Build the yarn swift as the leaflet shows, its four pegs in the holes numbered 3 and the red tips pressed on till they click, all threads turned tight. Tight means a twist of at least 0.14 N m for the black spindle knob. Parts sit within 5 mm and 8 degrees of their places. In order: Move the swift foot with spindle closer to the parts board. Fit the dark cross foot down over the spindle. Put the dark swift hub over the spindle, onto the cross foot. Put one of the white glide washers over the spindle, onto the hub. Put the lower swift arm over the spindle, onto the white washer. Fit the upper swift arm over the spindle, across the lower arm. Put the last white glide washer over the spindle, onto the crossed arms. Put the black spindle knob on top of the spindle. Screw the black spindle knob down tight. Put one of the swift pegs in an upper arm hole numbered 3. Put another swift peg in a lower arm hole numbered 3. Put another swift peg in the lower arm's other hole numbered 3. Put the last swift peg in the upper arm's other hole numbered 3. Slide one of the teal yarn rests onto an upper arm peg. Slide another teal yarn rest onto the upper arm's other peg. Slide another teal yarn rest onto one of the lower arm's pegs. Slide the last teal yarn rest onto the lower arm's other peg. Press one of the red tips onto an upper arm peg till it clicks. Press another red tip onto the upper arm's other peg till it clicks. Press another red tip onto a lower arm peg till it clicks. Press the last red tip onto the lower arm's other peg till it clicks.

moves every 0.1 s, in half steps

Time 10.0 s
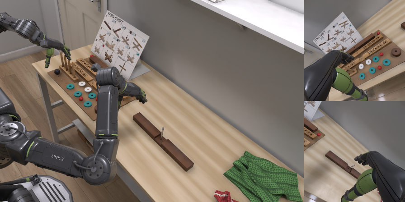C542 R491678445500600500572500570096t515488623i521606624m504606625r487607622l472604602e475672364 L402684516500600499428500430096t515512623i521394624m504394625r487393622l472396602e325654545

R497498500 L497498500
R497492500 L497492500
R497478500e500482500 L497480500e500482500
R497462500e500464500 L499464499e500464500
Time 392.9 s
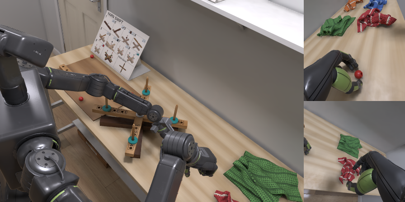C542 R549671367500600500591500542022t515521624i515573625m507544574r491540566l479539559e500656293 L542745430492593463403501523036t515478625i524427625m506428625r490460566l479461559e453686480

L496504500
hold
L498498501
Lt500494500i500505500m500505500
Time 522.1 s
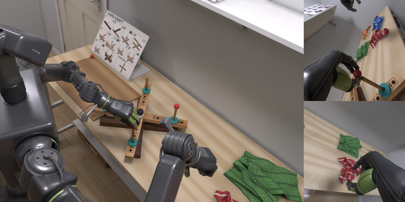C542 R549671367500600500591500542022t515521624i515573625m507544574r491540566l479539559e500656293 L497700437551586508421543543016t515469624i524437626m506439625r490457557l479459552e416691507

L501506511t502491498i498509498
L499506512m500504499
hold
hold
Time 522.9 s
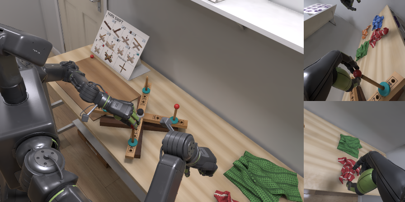C542 R549671367500600500591500542022t515521624i515573625m507544574r491540566l479539559e500656293 L497701437551586508421543543016t515469624i524437626m506439625r490457556l478459551e415691507

hold
hold
Lt502488496i499511496m500505498
Lt503478492i498516494m500510496r499500501l500500501
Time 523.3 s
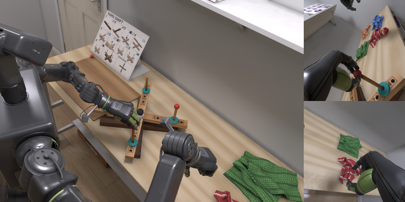C542 R549671367500600500591500542022t515521624i515573625m507544574r491540566l479539559e500656293 L497702437551586508421543543016t515469624i524437626m506439625r490457556l478459551e415691507

L498506501t504469487i497521492m500514494r499500500
L498510501t504469487
L496512502m499514494r500500499l500500499
L496514502t505470487m498515493
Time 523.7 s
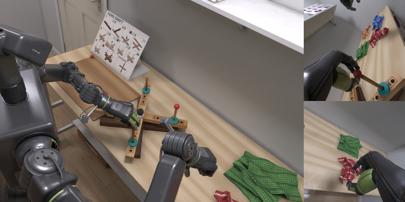C542 R549671367500600500591500542022t515521624i515573625m507544574r491540566l479539559e500656293 L497702437551586508421543543014t514467623i525437626m507439626r490457557l478459551e415692507

L496516502i495521492
L497518503
hold
hold
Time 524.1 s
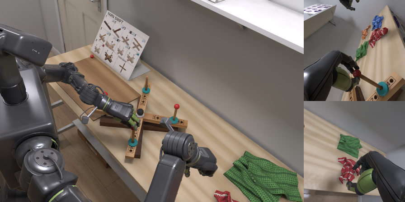C542 R549671367500600500591500542022t515521624i515573625m507544574r491540566l479539559e500656293 L497703437551585508421544543014t513467623i523437626m505439625r490457556l478459551e414692507

hold
L497504503
L495498504
L495492504t507471487i497522491
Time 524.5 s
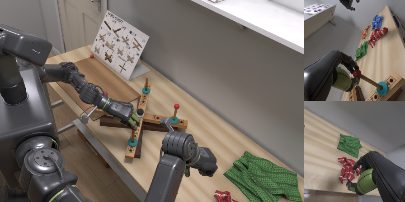C542 R549671367500600500591500542022t515521624i515573625m507544574r491540566l479539559e500656293 L497703437551586508421543543014t514467623i523437626m505439625r490457556l478459551e415692507

L498488505
L498486505
L498486505
L498488505
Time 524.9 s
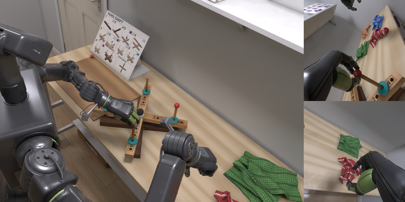C542 R549671367500600500591500542022t515521624i515573625m507544574r491540566l479539559e500656293 L497701438550586508420543543014t515468624i524437626m505441625r490457556l478459551e415691508

L498490505
L497492503
Lt503477491i497517494m500509496
Lt501492498i499506499m500503499
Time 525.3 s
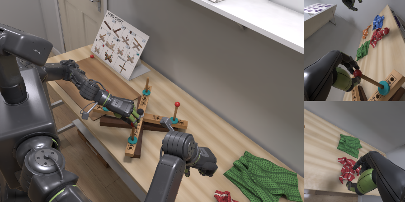C542 R549671367500600500591500542022t515521624i515573625m507544574r491540566l479539559e500656293 L497699439550586508420542543014t516468624i524437626m505441625r490457556l478459551e416690508

Lt500501500i500499500m500499500
L496490500t500503500i500497500m500497500
L493480499t500504500i500495500m500495500
L491462500t500511500i500490499m501487500r500501502l501501504e515476508
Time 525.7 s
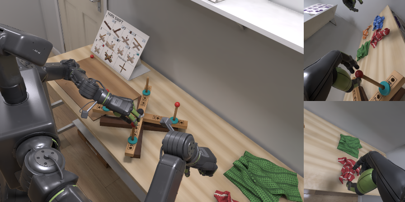C542 R549671367500600500591500542022t515521624i515573625m507544574r491540566l479539559e500656293 L496697438550586508420542543022t515472624i525433626m505437625r490457556l478459551e417689508

L491450500t500509500i499492499m501489500r500502506l500501503
L494444501t500506500i499496499m501493500r500501505l501502506
L496444500l500501503
L496452500r500500502l500500503
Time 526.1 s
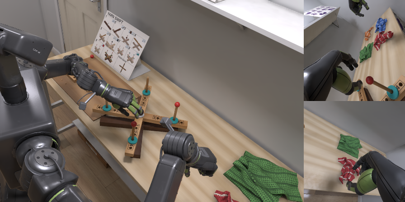C542 R549671367500600500591500542022t515521624i515573625m507544574r491540566l479539559e500655293 L496686438550586508420542543037t515479624i524427625m506428625r490459561l478461556e422682510

L496468500r500500502l500500502
L496482502
Lr500500502l501500502
Lr500500502
L498500501l501500501
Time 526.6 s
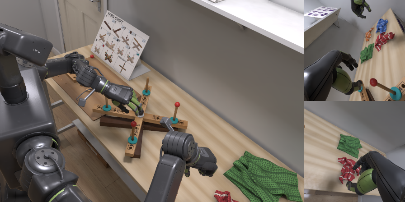C542 R549671367500600500591500542022t515521624i515573625m507544574r491540566l479539559e500655293 L495682438550586509420542543037t515479624i524427625m506428625r490459565l479460559e424680510

Lr500501501 B500501500
Lr500501501 B498507498
B494520494
B491534489
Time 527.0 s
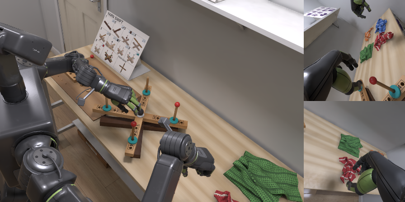C542 R546672368499600501591501541022t515521624i515573625m507544574r491540566l479539559e497655295 L493683440550586508421542544037t515479624i524427625m506428625r490460566l479461559e422680513

B488545486
B485553484
B484559482
B485558482
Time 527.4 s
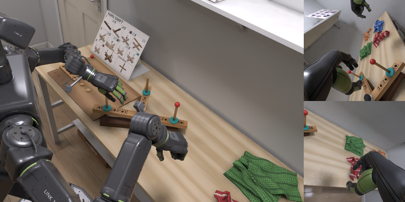C542 R527670381500600500593500536022t515521624i515573625m507544574r491540566l479539559e477655308 L478682456551586505423543548037t515479624i524427625m506428625r490460566l479461559e412680529

B486552484
B488545486
B491534489
B494521493
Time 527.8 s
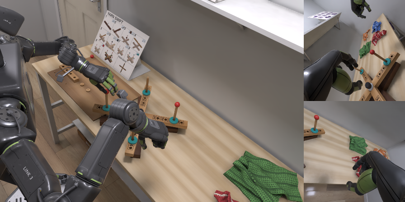C542 R514670391500600500594500533022t515521624i515573625m507544574r491540566l479539559e460655320 L468682467551586503425543551037t515479624i524427625m506428625r490460566l479461559e405680544

hold
hold
L502498492
hold
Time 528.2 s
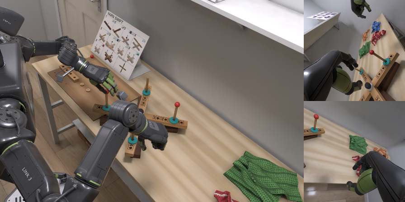C542 R515671389499600500595500532022t515521624i515573625m507544574r491540566l479539559e458655321 L469683466551586503425542551037t515479624i524427625m506428625r490460566l479461559e405680545

hold
hold
hold
hold
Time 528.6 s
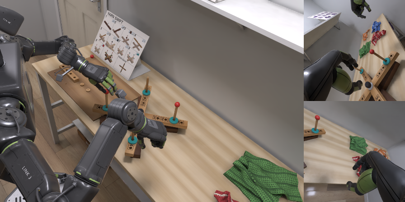C542 R514670390500600500595500533022t515521624i515573625m507544574r491540566l479539559e458655321 L468682467551586503425542551037t515479624i524427625m506428625r490460566l479461559e404680545

hold
R498498501 E496501
E477505
E451510
